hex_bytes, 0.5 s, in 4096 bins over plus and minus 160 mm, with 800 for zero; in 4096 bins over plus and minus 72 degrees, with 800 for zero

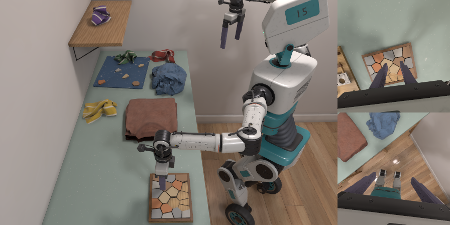R 332 685 1336, 0 100 0, 68 0 73, 128. L -21 976 650, 0 100 0, 9 0 100, 45. Base. Camera 1060, 0 67 74, 100 0 0

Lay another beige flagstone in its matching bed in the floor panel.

800800800800800800000941DB254C7FC80278170E800800800
